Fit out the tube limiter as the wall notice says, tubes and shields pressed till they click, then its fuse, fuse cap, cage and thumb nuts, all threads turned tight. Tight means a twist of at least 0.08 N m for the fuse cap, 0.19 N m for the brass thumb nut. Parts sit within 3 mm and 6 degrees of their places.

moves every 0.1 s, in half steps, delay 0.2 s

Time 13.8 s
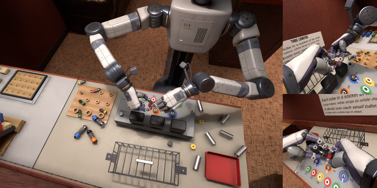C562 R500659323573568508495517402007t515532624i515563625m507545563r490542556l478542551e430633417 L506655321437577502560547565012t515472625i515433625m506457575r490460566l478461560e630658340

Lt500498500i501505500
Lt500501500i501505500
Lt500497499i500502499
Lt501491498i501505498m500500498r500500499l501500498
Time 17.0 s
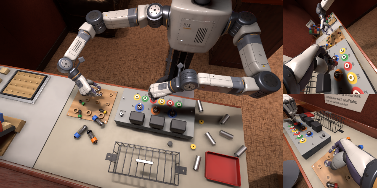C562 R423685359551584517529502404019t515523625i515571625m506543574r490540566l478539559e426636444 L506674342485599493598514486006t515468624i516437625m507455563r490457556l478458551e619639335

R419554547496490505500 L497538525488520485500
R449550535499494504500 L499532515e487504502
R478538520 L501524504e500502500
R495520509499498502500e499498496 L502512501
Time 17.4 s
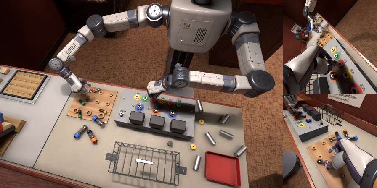C562 R406696369547586518536500407019t515523625i515571625m506543574r490540566l478539559e426640440 L506681346494599485596502470007t516468624i516437625m507455563r490457556l478458551e613638335

Re500494500
hold
hold
hold
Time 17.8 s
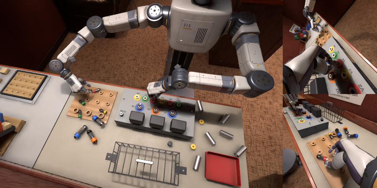C562 R406698370546587518536500407019t515523625i515571625m506543574r490540566l478539559e426640439 L506683347494599486596502471007t516468624i516437625m507455563r490457556l478458551e613638335

hold
L502500501503500503500
L503500499505500504500
L503504499
L503508499
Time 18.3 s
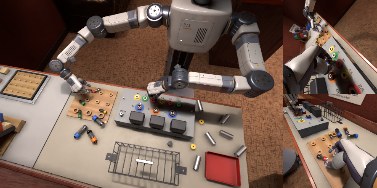C562 R406698370546587518536500407019t515523625i515571625m506543574r490540566l478539559e426640439 L506683347492599487596503471007t516468624i516437625m507455563r490457556l478458551e614639335

L500512500
L500512500
hold
hold
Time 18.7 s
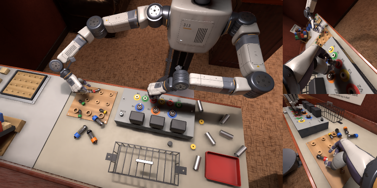C562 R406698370546587518536500407019t515523625i515571625m506543574r490540566l478539559e426640439 L507684347492599488596504471007t516468624i516437625m507455563r490457556l478458551e614640335

hold
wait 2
R508524501t501504499i500499500 L500504500t501480493i503520492m500500501r500501501l501501501
R518546504t501511498i501492499m500501498r500500498l501500499 L502508501t503468486i506531485
R521558506t500504499i500497500m500501500r500501500l501500500 L500516500t504464483i507535481
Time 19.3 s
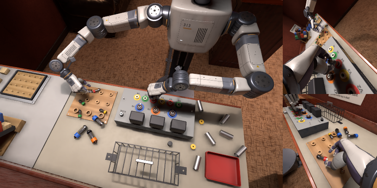C562 R406698370546587518536500407019t515523625i515571625m506543574r490540566l478539559e426640439 L507685347492599488595504471006t516468624i516437625m507455563r490457556l478458551e614640335

R517548506t501510498i501490498m500500498r500501498l500500499 L500526500r499499500l500499500
R509530503t500494501i499503501m500500501r500500501l500500501 L500532500m500500499
L502538501r500499499
Rt499491501i499506501 L500536500t506464482
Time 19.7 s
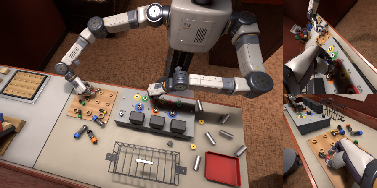C562 R409708371546587518536500407006t516532623i516563624m506543573r490541565l479539558e427642440 L507686347491599487595505471005t514467624i516438625m507455564r490457556l478458551e615641335

Rt499497500 L501530498
R497504497502500501500t500499500i500501500 L501520498
L501510498
L499508497
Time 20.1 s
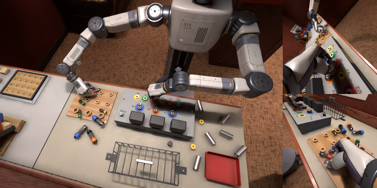C562 R410708371546587518536500407018t515524624i515570625m506544574r490540566l479539560e427642440 L507687347490599487595506471005t514467623i516438625m507455563r490457556l478458551e615642335

hold
hold
R500500500
hold
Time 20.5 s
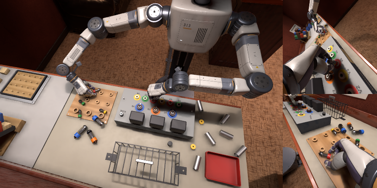C562 R409709371546587518536501407018t515524624i515570625m506544574r490540566l479539560e427642440 L507686347491599488595505471005t514467624i516438625m507455563r490457556l478458551e615642335

hold
L499502497500500500500
hold
hold
hold
L500500500
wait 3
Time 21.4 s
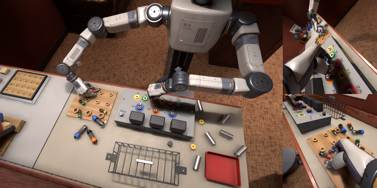C562 R409709371546587518536501407018t515524624i515570625m506544574r490540566l479539560e427642441 L507686347491599488595505471005t515467624i516438625m507455563r490457556l478458551e615642335

Rt500504500i500495500 Lt503473489i504525489
Lt501492498i501508498
Rt500504500i500495500 Lt500501500i499499500
Rt500503500i500495500 L500502500t500503500i499497500
Rt500503500i500495500 Lt500506500i499495500m500500501r500500501
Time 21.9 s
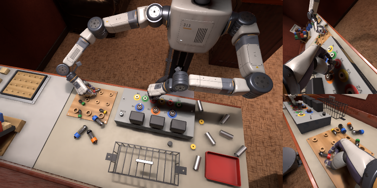C562 R409709371546587518536501407013t515527624i515566626m506544574r490540566l479539560e427642441 L507686347491599488596505471006t515468624i517437625m507455563r490457556l478458551e615642335

Rt500503500i500494500 Lt500512500i499489500m500501505r500500503l500500503
Rt500501500i500497499 Lt500510500i499491500m500501506r500502506l501502505
R500500500t500505499i501493498m500500499r500500499l500500499 Lt501505500i500496500m499500506r500504505l501503504
Rt501510497i502490496m500500497r500500497l500500497 Lm499500506r500502505l501502504
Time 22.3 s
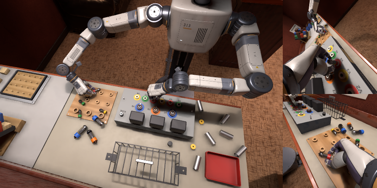C562 R409708371546587518536501407009t515529624i515562626m506544574r490540566l479539560e427642441 L507687347491599488595505471020t514477624i515428625m507456566r490457558l478458553e615642335

Rt501511497i502489496l501500497 Li500501500m500500505r500501503l500501503
R501494498t501512497i502488497m500500497r500500497 L500496500r500500502
R508470496m500500497r500500497l501501498 L500484500r500500502l500500502
R521444489501502498500m500500497l500500498 L503468497501500503500
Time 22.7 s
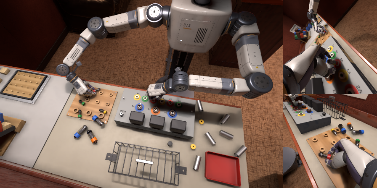C562 R409709371546587518536501407008t515530624i516561625m506544571r490540563l479539557e427642441 L507687347491599488595505471023t515480624i515427625m506457573r490460564l479461558e615642335

R553430472502508494500i501489496m500500497r500500497l500500498 L509448486503502516500
R584430456503512491500m500500497r500500497l500500498 L519438473504502529500
R605434445505516487500 L524440464506502541500
R611438441505518485500m500500497r499501498l500501498 L525448460508504548500
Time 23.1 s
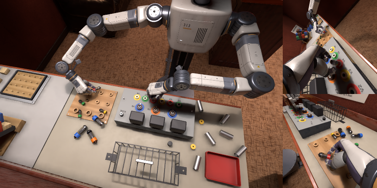C562 R416699368548586518534501406008t515529624i516560626m506544568r491540560l479540554e426637446 L507679345486598489595510470023t515480624i515427625m507457574r490460566l478461560e620641335

R613446441506522483500 L523458461507504550500
R610448442506522483500 L522462463507504550500
R610448442507524481500m500501498r500501499l500501499 L521466465507502550500
R611448441508524479500 L522468463509502550500
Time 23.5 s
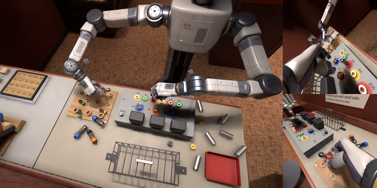C562 R437687357558580515522502402008t515529624i516560625m506544564r490541558l479541552e426635449 L511669338457590494587539469023t515480624i515427625m507457574r490460566l478461560e633651338

R613450441508526479500 L521470461507502550500
R611450441508526479500t502512497r500501499e498496476 L521470461507504550500
R611450441507526481500 L519468460507504550500
R610450442507524481500 L519466460507502550500
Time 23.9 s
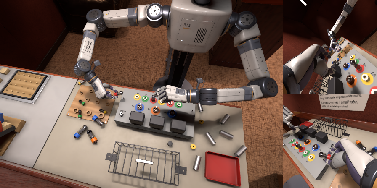C562 R459677345569572508507505400008t515529624i516560625m506545563r490542557l478542551e426635446 L514662331430571499569567471023t515480624i515427625m507457574r490460566l478461560e638668346

R612450443506522483500 L518466457507502545500
R610450442506520483500 L514468461504502536500e466546528
R608450444505518485500 L505476470504502525500e470522512
R600456449505516487500 L494486481502500513500
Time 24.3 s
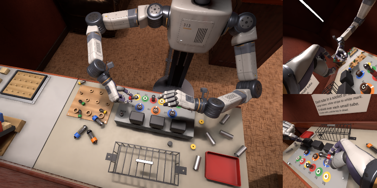C562 R480667334577563500493509401008t515529624i516560625m506545563r490542556l478542551e426635437 L517655324412547503544585473023t515480624i515427625m507457574r490460566l478461560e633682354

R581464459503512491500 L493494491
R557474472 L496498499499500502500
R529486485 L500500500
R510494495501502498500
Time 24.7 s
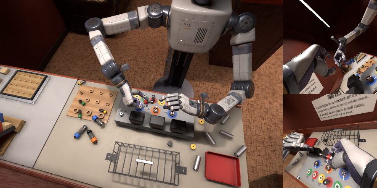C562 R498659325582557495485513402008t515529624i516560625m506545563r490542556l478542551e428635426 L516652320408539504537589474023t515480624i515427625m507457574r490460566l478461560e630683354

hold
hold
hold
L497500501497500501500
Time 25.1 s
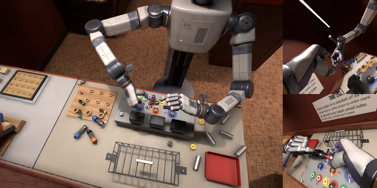C562 R501658324582557494484514402008t515529624i516560625m506545563r490542556l478542551e428635425 L516652320408539504536589474023t515480624i515427625m507457574r490460566l478461560e630683354

L480506508484504503500t500496500i500504500
L463514514473506503500
L454518515478506503500t500496500i500504500
L458518510t500497500i500504500
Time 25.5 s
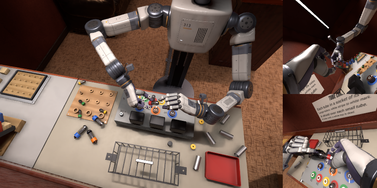C562 R501658324582557494484514402008t515529624i516560625m506545563r490542556l478542551e428635425 L513653322407538502535587466019t515477624i515430625m507457574r490460566l478461560e626683354

L475512506497500501500t500497500i500504500
Lt500497500i500504500
Lt500497500i500504500
Lt500497500i500504500
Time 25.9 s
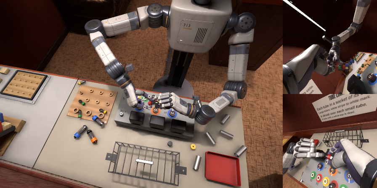C562 R501658324582557494484514402008t515529624i516560625m506545563r490542556l478542551e428635425 L508655323407537501534586461013t516474624i515434625m507457574r490460566l478461560e621684355

Lt499497500i500504500
Lt499502500i500505500
Lt499500500i500501500
Lt501495499i501504499l500500499
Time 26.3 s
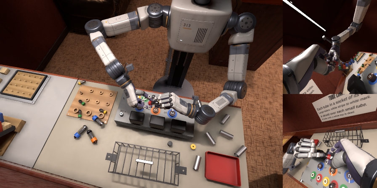C562 R501658324582557494484514402008t515529624i516560625m506545563r490542556l478542551e428635425 L508655323407537501534586461010t515472624i515438626m507456574r490460566l478461560e621684355

Lt501490498i501508497m500500497r500500497l501500497
Rt501506499i501495499 Lt501488497i502511496
Rt500501500i500500501 Lm500500497r500500497l501499497
Rt500498500i500502500 Lt501488497m500500497r500500497l501499497
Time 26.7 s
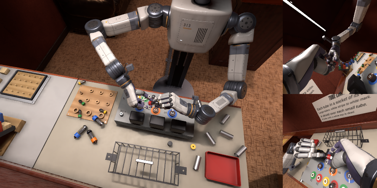C562 R501658324582557494484514402009t515529624i516560626m506545563r490542556l478542551e428635425 L508655323407537501534586461008t515471624i516440625m507456571r490460563l479461557e621684355

Rt500496500i499504499 Lm500500497r500500497
Rt500493500i499509499m500500502r500499502l500499501 Lm500500497r500500497l500500498
Rm500497504r500497503l500498504
Rt500498500i500505500m500500505r500499506l500499503 Lt501489497m500500497r500499497l500500498
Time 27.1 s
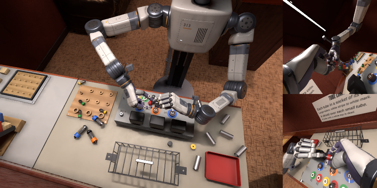C562 R501658324582557494484514402016t515525625i515566625m506545563r490542557l478541551e428635425 L508655323407537501534586461007t515471624i516440625m507456568r490460560l479460554e621684355

Rt500501500m500499507r500500504l501499505
R487490500m500500506r500499503 Lm500500497l500499498
R464474500501502503500m500500502r500500502l501499504 Lm500499498r499499499
R427474501505508508500m500500502r500500502l500500502 L505504504498500495500
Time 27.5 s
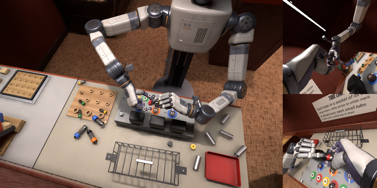C562 R500657324582557494484514402019t515523625i515571625m507543571r490540562l479539557e428635425 L508655323407537501534586461007t515471624i516440625m507456565r491459557l479460552e621684355

R394494506513516517500m500500502r500500502 L513512511497500486500
R372520506521524525500r500500502l500500501 L525520520494500476500m500500499r500499499l500499499
R368536507527532531500m500500502e496478524 L531526526493502466500e563458472
R370546506531536537500 L532528529492502459500e567438463
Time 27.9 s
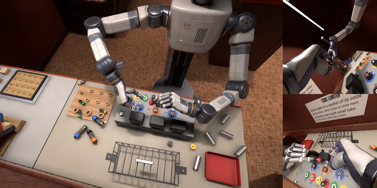C562 R482656324576565491474518405019t515523625i515571625m507543573r490540565l479539559e427632430 L510658325410544501540582459008t515471624i516440625m507455563r490458556l478459551e626683354

R373548505534540540500 L531528526489502454500e559426460
R375550503535542543500 L529526526490500452500
R377550504537544545500 L526524527488500451500
R382552504537542545500 L525524526490502452500
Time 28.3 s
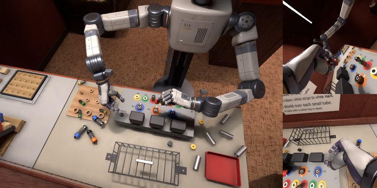C562 R457665325555583491446527421019t515523625i515571625m507543574r490540566l479539560e426629431 L516664330427568498561565454008t515471624i516440625m507455563r490458556l478458550e637670347

R384550502537542545500 L523524523490502452500
R383552500537542545500 L523526523490502452500
R377554500537544545500e519496430 L523528523488500451500e495460483
R375558499535542543500e525498426 L525532526488500451500e485434477
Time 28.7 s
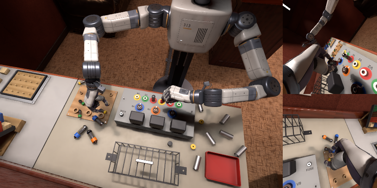C562 R433675326528596500419524446019t515523625i515571625m507543574r490540566l479539560e428628423 L522669335451587493577539450008t515471624i516440625m507455563r490458556l478458550e639656341

R372558500534540542500 L526534527490500452500e484434479
R377560500531536537500 L527536525492500459500e485438482
R380560501526530533500 L525540524493502466500
R402560500521522525500 L517538517496502477500
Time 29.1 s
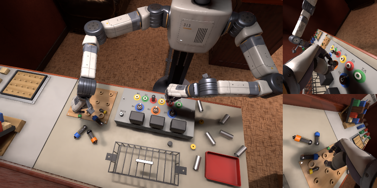C562 R408686327505598518404510473019t515523625i515571625m507543574r490540566l479539560e433629409 L528676339480597486585510449008t515471624i516440625m507455563r490458556l478458550e637646337

R434554499513512517500 L509530510
R465542498505506510500 L502522505
R485524499
hold
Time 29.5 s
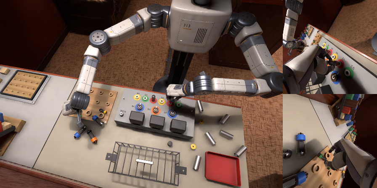C562 R394696328496596527401501484019t515523625i515571625m507543574r490540566l479539560e439634399 L531682341490598484585501448008t515471624i516440625m507455563r490458556l478458550e636645337

hold
hold
hold
L500500500501500498500
L500500500501500496500
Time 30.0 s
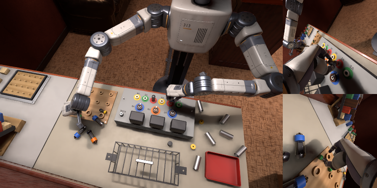C562 R393697328495596527401500485019t515523625i515571625m507543574r490540566l479539560e439635399 L531683341489598484585501448008t515471624i516440625m507455563r490458556l478458550e636645337

L498504499
L498508499
L500512500
L502512501
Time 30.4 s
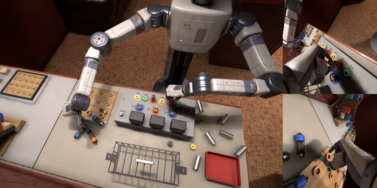C562 R393697328495596527401500485019t515523625i515571625m507543574r490540566l479539560e439635399 L530683341491598485585500448008t515471624i516440625m507455563r490458556l478458550e635645337

hold
hold
hold
hold
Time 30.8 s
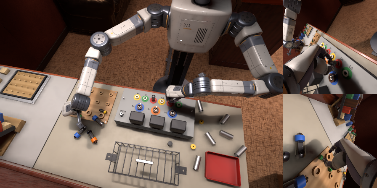C562 R393697328495596527401500485019t515523625i515571625m507543574r490540566l479539560e439635399 L531685342491598485585500448008t515470624i516440625m507455563r490458556l478458550e635646337

hold
R500516500500498500500t500504499i500497499 Lt503480494i503519493m500500501r500500501l501500501
R500532500498496499500t500509498i501492498m500501498r500501499l500500498 L501506498t504468486i505530485
R500548500498494499500t500503500i500498500m500501500r500500501l501500500 L501514498t505463483i506535481
R501550498t501506499i501494499m500500498r500500499l500500499 L501524498i506535481r500499500
